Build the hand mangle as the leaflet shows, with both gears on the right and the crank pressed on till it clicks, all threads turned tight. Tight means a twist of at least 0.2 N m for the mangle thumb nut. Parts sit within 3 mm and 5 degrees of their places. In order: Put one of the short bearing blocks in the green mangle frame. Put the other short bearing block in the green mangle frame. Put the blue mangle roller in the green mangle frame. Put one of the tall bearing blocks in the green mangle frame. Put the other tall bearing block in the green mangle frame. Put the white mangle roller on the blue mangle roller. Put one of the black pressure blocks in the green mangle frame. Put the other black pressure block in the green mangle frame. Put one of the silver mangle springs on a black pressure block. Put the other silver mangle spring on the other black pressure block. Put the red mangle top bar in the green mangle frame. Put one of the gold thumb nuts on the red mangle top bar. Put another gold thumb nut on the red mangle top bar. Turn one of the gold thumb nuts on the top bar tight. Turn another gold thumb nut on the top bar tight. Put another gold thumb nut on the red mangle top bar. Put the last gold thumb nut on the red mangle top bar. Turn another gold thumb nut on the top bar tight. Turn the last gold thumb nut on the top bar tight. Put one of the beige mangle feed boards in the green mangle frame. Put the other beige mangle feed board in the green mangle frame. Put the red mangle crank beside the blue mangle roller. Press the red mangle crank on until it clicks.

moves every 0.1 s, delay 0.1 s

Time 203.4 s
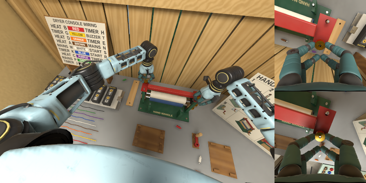C557 R591631321500600500599500486020t518481630i519518630m481507627r481493627e612585248 L515631362500600500401500514021t519518630i519480631m481492628r481509627e456572313

R499500498500504500500t500498500i500503500m500503500r500497500 L500500497500504500500t500502500i500498500m500499500r500501500
R504501498500469500500t500498500m500504500r500497500e507491499 L494500499500469500500t500503500i500496500m500497500r500503500e496501501
R509501498500444500500 L490500499500444500500e491504500
R510501500500432500500i500500499 L488501498500432500500i500499500m500494501r500505501e490506500
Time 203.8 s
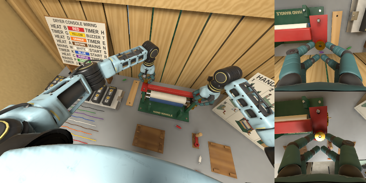C557 R591631321500600500599500487025t518479630i519521631m481510627r481491627e614584248 L515631362500600500401500513027t519521631i519478631m481490628r481510627e455573314

R511500502500429500500t500501500m500502501r500498501 L488501496500429500500m500492502r500508502e489508499
R510500505501429500500t501500500i500501500m500507502r500492502 L489501494500429500500m500491503r500508503
R508500506500429500500t500499500m500507502r500491502 L491500492500429500500m500493502r500507502
R506500508500429500500t500499500i500501501m500506502 L492501491500429500500m500495502r500505502
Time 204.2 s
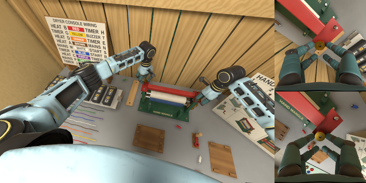C557 R595631322500600500576500565025t519479630i519521630m481514628r481487629e616579248 L511631360500600500424500435028t519522631i519477631m481482630r481518630e451576313

R505500509500428500500t500503501i500497501m500502502r500497502 L495501489500428500500t500496500i500505500m500501501r500499501
R502500510500428500500 L496501489500428500500
R501500509501441500500t500501500i500499500m500502501r500498501 L498501490500441500500t500501500i500501500m500501500r500500501
R499500505500464500500t500502499i500495498m500497499r500503499 L499500493500464500500t500499499i500505498m500505498r500496498
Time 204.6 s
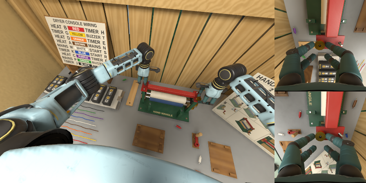C557 R597631325500600500501500600024t519481631i519520631m481518631r481482631e616577252 L510631357500600500499500400023t519519631i519480631m481481631r481518631e449581310

Rt500505497i500490496m500491497r500509497 Lt500495498i500510496m500509497r500491497
R499500499500496500500t500508497i500487496m500488496r500512496 Lt500492498i500513496m500511496r500488496
Rt500507498 Lt500494498i500512496r500491497
Rt500508498m500494498r500506498 L499500499t500493498i500513496m500506498r500494498
